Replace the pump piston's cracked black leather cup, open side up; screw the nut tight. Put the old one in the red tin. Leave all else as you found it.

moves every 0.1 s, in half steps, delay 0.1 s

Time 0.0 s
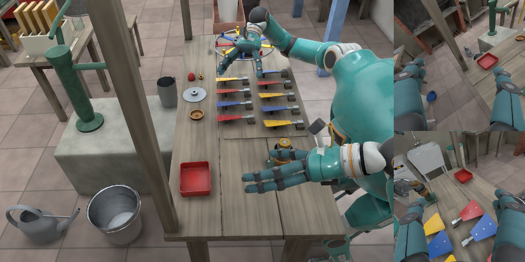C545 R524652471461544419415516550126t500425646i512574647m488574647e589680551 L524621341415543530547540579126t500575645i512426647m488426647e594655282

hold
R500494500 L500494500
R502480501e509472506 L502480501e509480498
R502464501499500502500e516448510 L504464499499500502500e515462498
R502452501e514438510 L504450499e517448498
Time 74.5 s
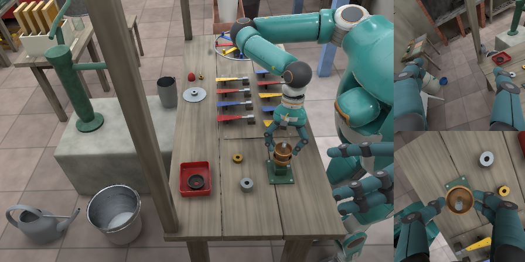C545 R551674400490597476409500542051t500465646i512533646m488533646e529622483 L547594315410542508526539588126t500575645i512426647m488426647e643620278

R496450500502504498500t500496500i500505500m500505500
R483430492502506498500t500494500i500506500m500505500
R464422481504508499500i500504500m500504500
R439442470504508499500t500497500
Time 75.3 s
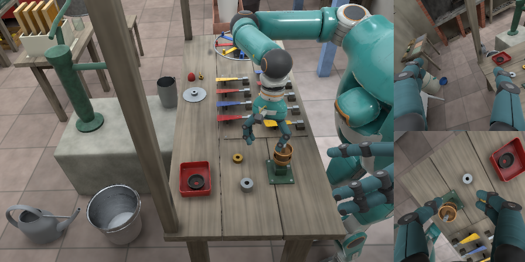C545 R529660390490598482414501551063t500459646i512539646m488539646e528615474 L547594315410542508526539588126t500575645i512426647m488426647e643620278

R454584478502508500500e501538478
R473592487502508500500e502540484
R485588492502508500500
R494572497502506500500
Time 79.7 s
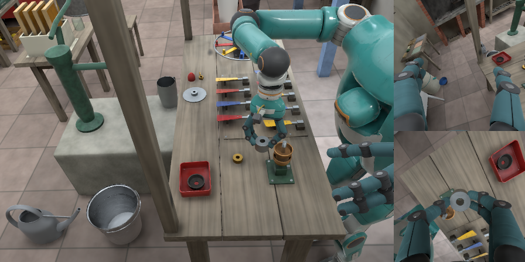C545 R537654394492598484411500545030t500477645i512523646m488525647e529610476 L547594315410542508526539588126t500575645i512426647m488426647e643620278

R586498541500494500500
R559518528500494498500
R531526514
R511520505
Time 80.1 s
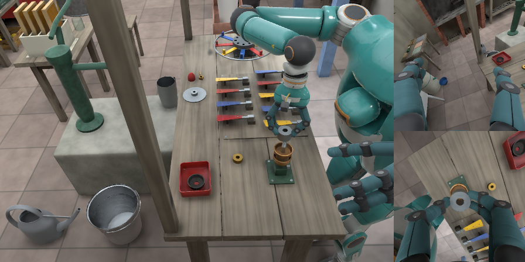C545 R551657400493598483409500542030t500477645i512523646m488525647e529611479 L547594315410542508526539588126t500575645i512426647m488426647e643620278

R504506500
hold
hold
hold
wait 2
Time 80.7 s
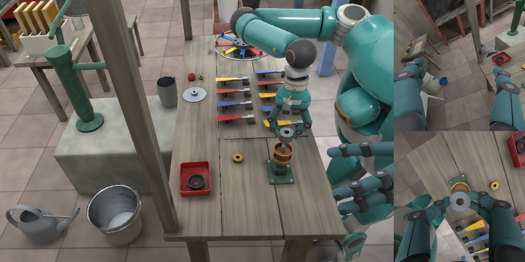C545 R551658400493598484409501542030t500477645i512523646m488525647e529612479 L547594315410542508526539588126t500575645i512426647m488426647e643620278

R500500500
R500502498
R500504498
R498504498
R498506500
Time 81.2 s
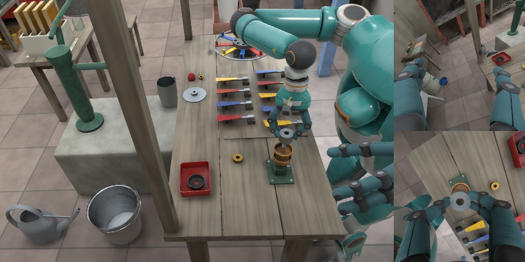C545 R551658399493598484409500542030t500477645i512523646m488525647e529612479 L547594315410542508526539588126t500575645i512426647m488426647e643620278

R500508500
R502508500
R502508500
R500510500
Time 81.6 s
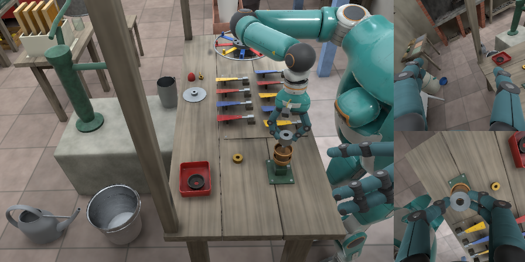C545 R551660399493598484409501542030t500477645i512523646m488525647e529613479 L547594315410542508526539588126t500575645i512426647m488426647e643620278

R500510500
R500508500
R500508500
R500510500
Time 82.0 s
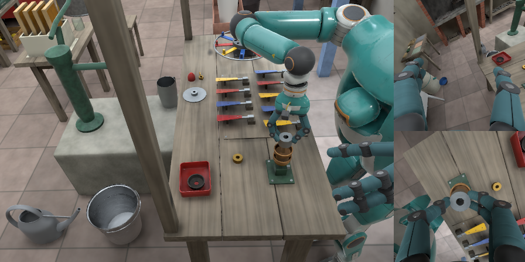C545 R551663399493598483409501542030t500477645i512523646m488525647e529615479 L547594315410542508526539588126t500575645i512426647m488426647e643620278

R500510500
R500508500
R500508500
R500510502
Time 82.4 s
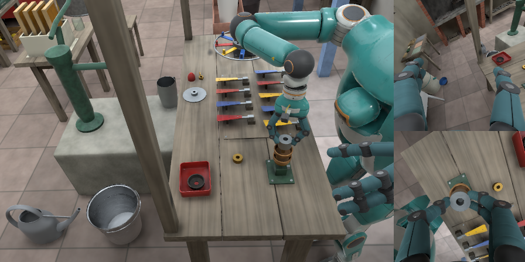C545 R551665399493598483409500542030t500477645i512523646m488525647e529616479 L547594315410542508526539588126t500575645i512426647m488426647e643620278

R500510502
R500508500
R500508498
R500508500
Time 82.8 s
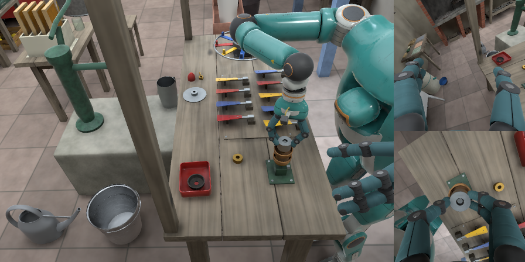C545 R551667399493598484409500542030t500477645i512523646m488525647e528618479 L547594315410542508526539588126t500575645i512426647m488426647e643620278

R500510500
R500510500
R502510500
R502508500
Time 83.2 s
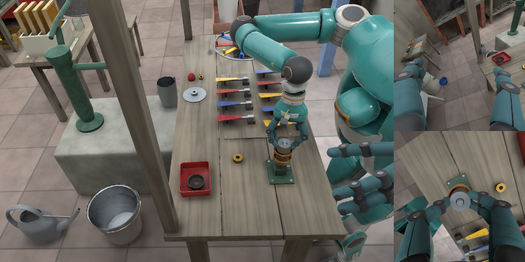C545 R551670399493598483409501542030t500477645i512523646m488525647e528619479 L547594315410542508526539588126t500575645i512426647m488426647e643620278

R500508500
R500506500
Rm500487496
hold
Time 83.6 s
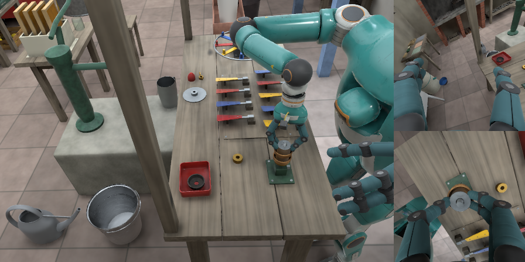C545 R551671399493598483409500542030t500477645i512523646m488525647e529620479 L547594315410542508526539588126t500575645i512426647m488426647e643620278

R500500500
hold
Rt500507498i500495499m500494498
Rt500501500i500500501m500500501
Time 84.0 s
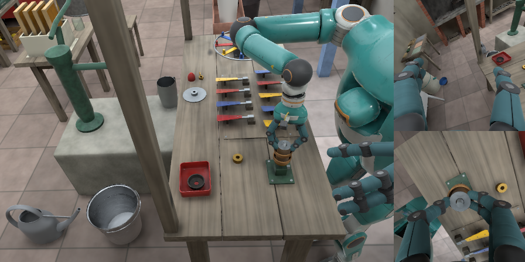C545 R551671400493598484409500542030t500476645i512523646m488525647e529620479 L547594315410542508526539588126t500575645i512426647m488426647e643620278

R500498500t500498500i500501500m500501500
R500496500t500497500i500503500m500503500
R500490500502486502500t500496499i500504499m500504499
R500480500503464506500t500492500i500508500m500508500
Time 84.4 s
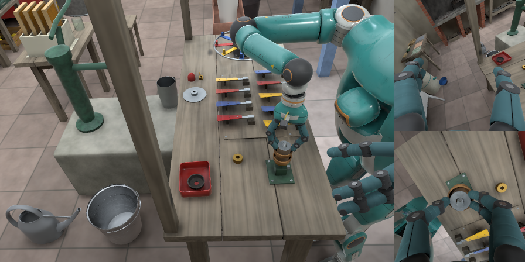C545 R551670400493598484407500538036t500473645i512526647m488527647e528619479 L547594315410542508526539588126t500575645i512426647m488426647e643620278

R498468500505440509500t500492500i500508500e500470496
R496460501507420511500e502464498
R489456505508408513500m500502500
R481458508508404513500i500502500
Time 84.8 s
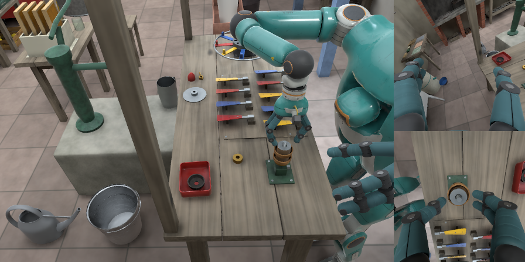C545 R550662400493599486402491483051t500466645i512533647m488534647e529613479 L547593315410542508526540588126t500575645i512426647m488426647e643620278

R470468512509404511500
R462480517507404511500
R457488519507402511500
R455496521507402509500
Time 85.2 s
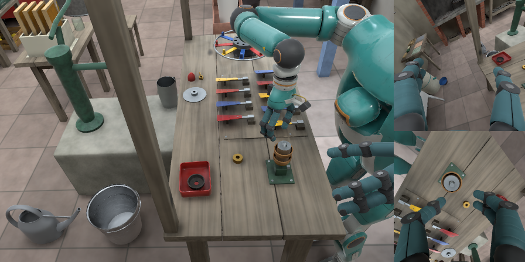C545 R542657403495599488439487422051t500465645i512534647m488534647e529611483 L547594316410542508526539588126t500575645i512426647m488426647e643620278

R455500519507402509500
R453502520507402509500e504502519
R455506521507402509500e504502519
R457510519505404509500e502506516
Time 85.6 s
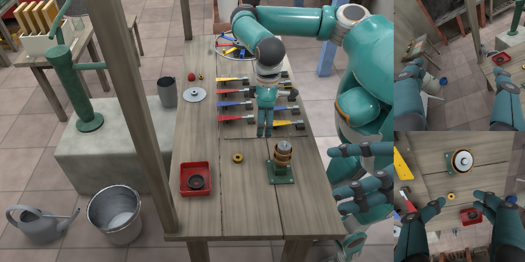C545 R532657408496600491507491401051t500465645i512534647m488534647e530612487 L547593315410542508526540588126t500575645i512426647m488426647e643620278

R457516519505402509500
R460520517505402507500
R464526516505402507500
R470536514505402507500
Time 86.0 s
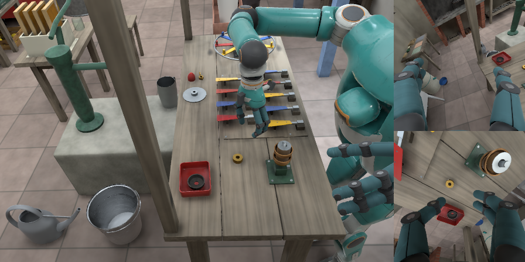C545 R524662412497600493572497430051t500465645i512534647m488534647e530616490 L547594315410542508526539588126t500575645i512426647m488426647e643620278

R476542511503402504500e501518506
R481544508503402504500e501516504
R485546506503402504500e500520500
R490548503503402504500e500522498
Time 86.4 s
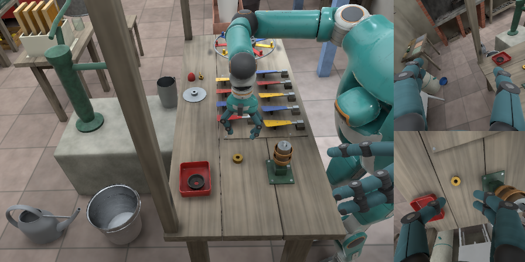C545 R519671414498600496600501496051t500465645i512534647m488534647e530620491 L547594315410542508526539588126t500575645i512426647m488426647e643620278

R494550501504402502500e500522496
R496548501502402502500e500520496
R496550501502404500500
R494546503502410500500
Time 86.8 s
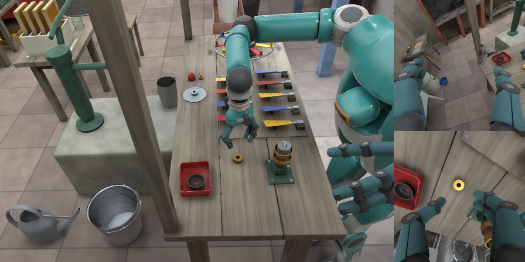C545 R518682415500600499577501563051t500465645i512534647m488534647e530625490 L547594315410542508526539588126t500575645i512426647m488426647e643620278

R496538501500422500500
R498528500500442500500
R498516500502466500500
R500506500500486500500
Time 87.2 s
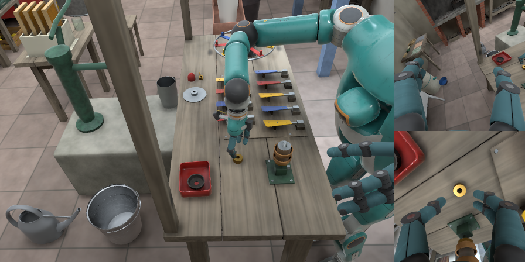C545 R517688415500600500543500590051t500465645i512534647m488534647e530628489 L547594316410542508526539588126t500575645i512426647m488426647e643620278

hold
R500500502
hold
hold
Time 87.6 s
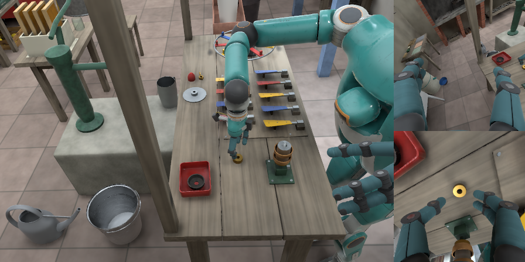C545 R517689415500600500542500591051t500465645i512534647m488534647e531628489 L547594315410542508526539588126t500575645i512426647m488426647e643620278

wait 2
R498518500t500505500i500495500m500495500
R498536500
R500542500t500505500i500495500m500495500
R500538500t500502500i500499500m500498500
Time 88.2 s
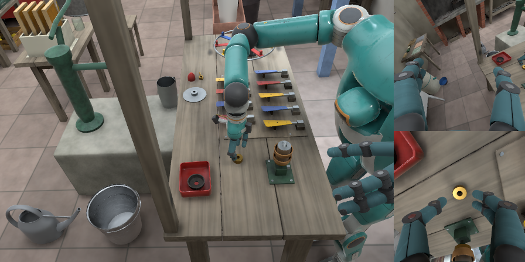C545 R517693415501600500542500591044t500469645i512530647m488530647e531632489 L547594315410542508526539588126t500575645i512426647m488426647e643620278

R500534500t500506499i500495499m500495499
R498528500t500503499i500498499m500497499
R500518500t500508499i500494499m500493499
Rt500499501i500500501m500500501
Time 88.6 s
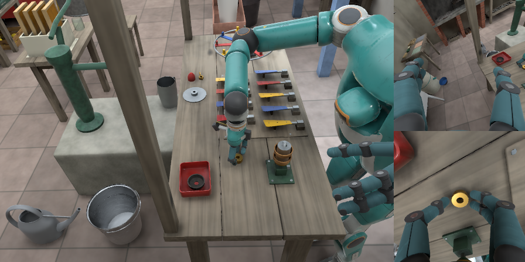C545 R517700415501600500542500591036t500474645i512527646m488527646e531635488 L547594315410542508526539588126t500575645i512426647m488426647e643620278

Rm500501501
Rt500496501
Rt500504500i500496500m500495500
Ri500494500
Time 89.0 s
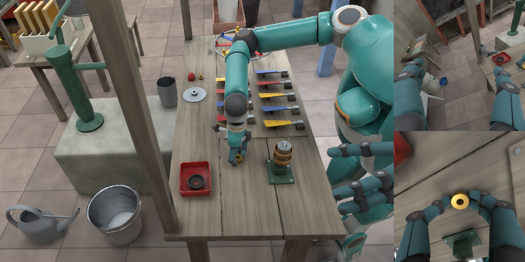C545 R517701415501600500542500591037t500473646i512527647m488526647e531635488 L547594315410542508526539588126t500575645i512426647m488426647e643620278

Rt500505500m500494500
Rt500501500i500495500m500494500
Ri500494500m500499500
Rt500504499i500497499m500496499
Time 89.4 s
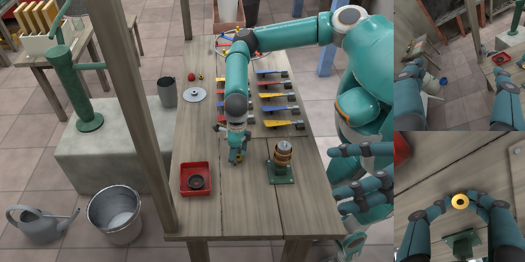C545 R517701415500600500542500591028t500476646i512521647m488521647e531635488 L547594315410542508526539588126t500575645i512426647m488426647e643620278

Rt500514496i500492497m500491497
Rt500521492i500488495m500486495
R500496500t500517494i500489496m500488496
R500474500500496500500i500488496m500487495
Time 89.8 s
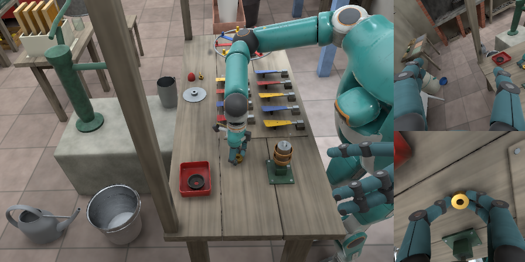C545 R517701415500600500542500591024t500479645i512520647m488520647e531635488 L547594315410542508526539588126t500575645i512426647m488426647e643620278

R500446500500490502500
R504422499500486500500e494452501
R506404497500482500500t500517494i500487496m500486496
R508396497500482500500t500519493i500486495m500484495
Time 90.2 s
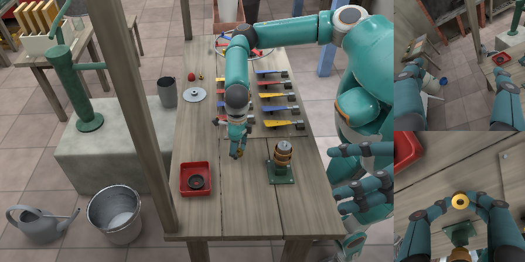C545 R517688415500600500534500594024t500479645i512520647m488520647e530626489 L547593316410542508526540588126t500575645i512426647m488426647e643620278

R511398495500482500500t500521491i500484494m500483494
R517400492500482500500t500522491i500483494m500482493
R526404487500482500500
R547422478500482498500
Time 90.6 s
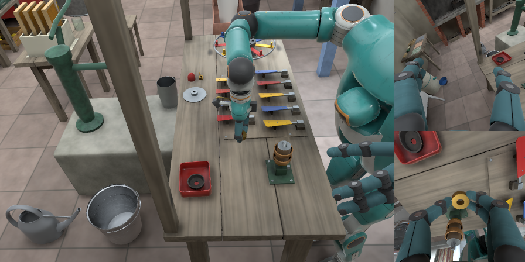C545 R521665413500600499521501598024t500479645i512520647m488520647e530615487 L547594316410542508526539588126t500575645i512426647m488426647e643620278

R571444466502480498500
R586470460502480500500e496478455
R590490457500482500500e496486451
R588504461500484498500e496498449
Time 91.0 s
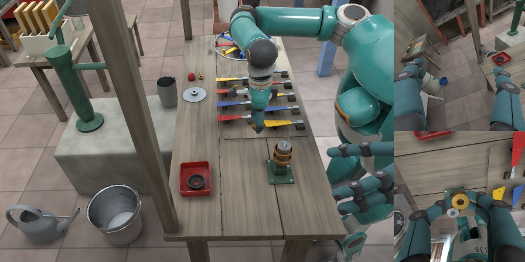C545 R536655406499600500507500600024t500479645i512520647m488520647e529610478 L547594315410542508526539588126t500575645i512426647m488426647e643620278

R579512465500484498500e498504449
R551524476500488500500
R522530489500492500500
R506520497
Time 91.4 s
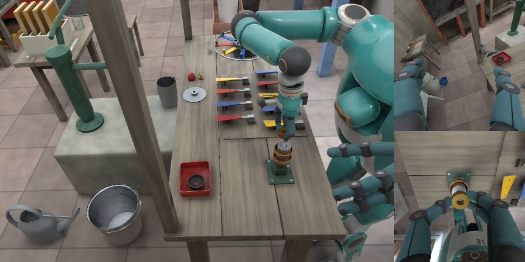C545 R550659399500600501496499600024t500479645i512520647m488520647e529612470 L547594315410542508526539588126t500575645i512426647m488426647e643620278

R500506500
R500500500498500500500
hold
hold
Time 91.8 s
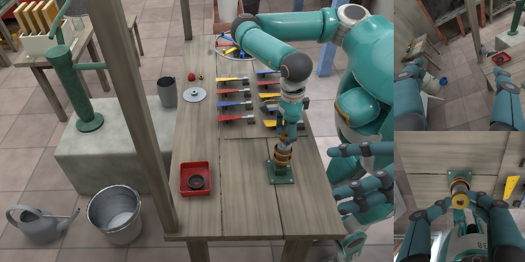C545 R551661399500600500495500600024t500479645i512520647m488520647e528613470 L547594315410542508526539588126t500575645i512426647m488426647e643620278

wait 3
R498502502
R498506502
R498506500
R500506500
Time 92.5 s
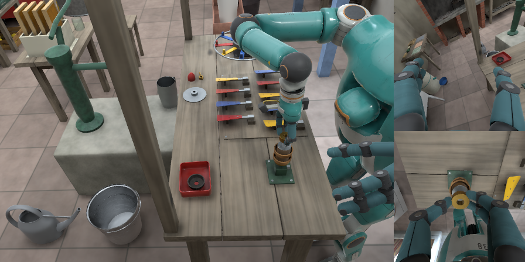C545 R550662399500600500496500600024t500479645i512520647m488520647e528614471 L547594315410542508526539588126t500575645i512426647m488426647e643620278

R500508500
R500510500
R500508500
R500508500
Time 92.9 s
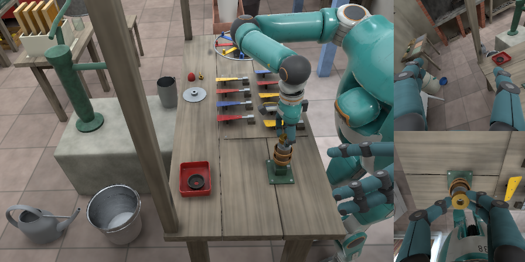C545 R550663399500600500496500600024t500479645i512520647m488520647e528615471 L547594315410542508526539588126t500575645i512426647m488426647e643620278

R500508500
R500508500
R500508500
R500508500
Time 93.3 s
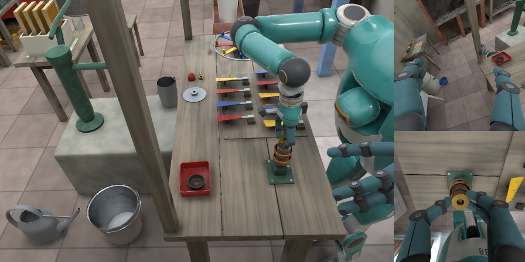C545 R550665399500600500496500600024t500479645i512520647m488520647e528616471 L547594315410542508526539588126t500575645i512426647m488426647e643620278

R500504500
hold
hold
R500500502500544500500
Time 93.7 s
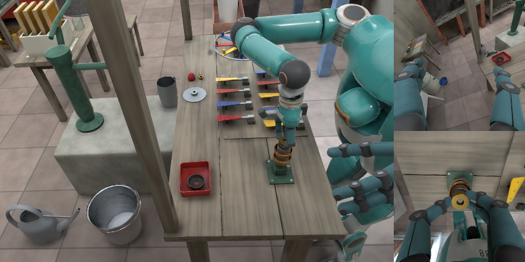C545 R550666399500600500495500600024t500479645i512519646m488520647e528616471 L547594315410542508526539588126t500575645i512426647m488426647e643620278

R500500502502590500500
R500500502502606500500
R500500502502608500500e501490504
R500500502502608500500
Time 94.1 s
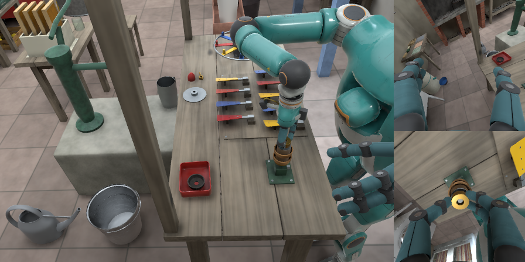C545 R550666399500600500563500578024t500479645i512519646m488520647e528615471 L547594315410542508526539588126t500575645i512426647m488426647e643620278

R502500502502608500500
R502500502500606498500
R502500502500608498500
R502500500502608500500e500488500
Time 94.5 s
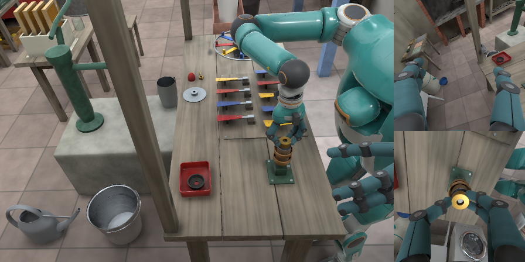C545 R550666400500600499600500509024t500479645i512519646m488520647e529614472 L547594315410542508526539588126t500575645i512426647m488426647e643620278

R502500500504608500500
R502500500502608500500
R502500500502608500500
R502500500502608500500
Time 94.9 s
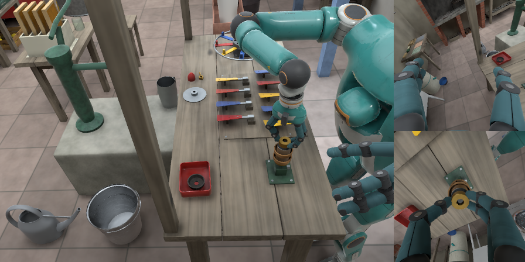C545 R550666400500600500575500434024t500479645i512519646m488520647e529612472 L547594316410542508526539588126t500575645i512426647m488426647e643620278

R502500498502608500500
R502500498500606500500e500486500
R502500498500608500500
R502500498502608498500
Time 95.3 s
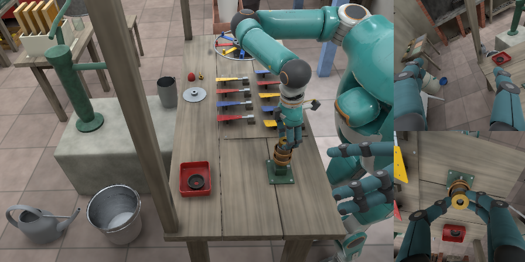C545 R551666400499600500505500400024t500479645i512519646m488520646e529610472 L547594316410542508526539588126t500575645i512426647m488426647e643621278

R502500498502608498500
R500500498502608500500
R500500498502608500500
R500500498502608500500e502486498
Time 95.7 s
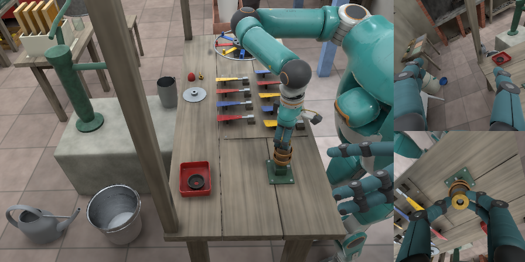C545 R551666400500600500431500427024t500479645i512519646m488520646e529608472 L547593316410542508526540588126t500575645i512426647m488426647e643620278

R500500498502608498500
R500500498502608498500
R498500498502608500500
R498500498502608500500
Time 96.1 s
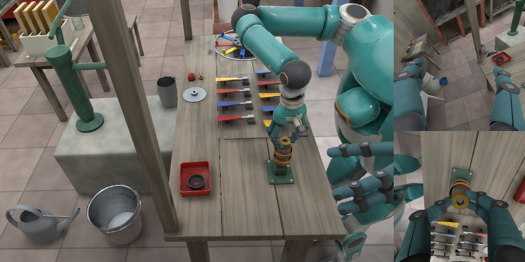C545 R551666399500600500400500499024t500479645i512519646m488520646e529606471 L547594316410542508526539588126t500575645i512426647m488426647e643620278

R498500498502608498500
R498500500502608498500e504484500
R498500500502600500500
R500500500500562500500
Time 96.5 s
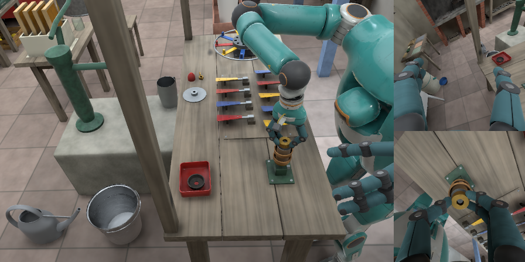C545 R550666399500600500429500570024t500479645i512519646m488520646e530603471 L547593315410542508526540588126t500575645i512426647m488426647e643620278

R500500500500524500500
hold
hold
R500500500500496500500t500517494i500488496m500487496
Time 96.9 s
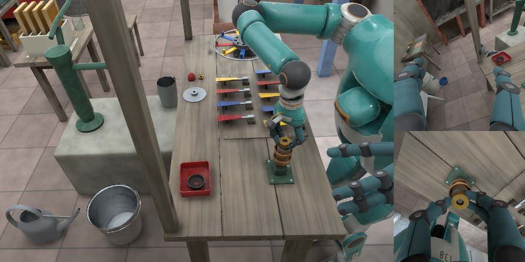C545 R550666399500600500437500577024t500479645i512519646m488520646e530603471 L547594315410542508526539588126t500575645i512426647m488426647e643620278

R500500500500494500500t500506498i500496499m500495499
R500500500498494500500t500499500i500501500m500501500
R500500500498494500500t500498500i500502500m500502500
R500502500500494500500t500497500i500503500m500503500
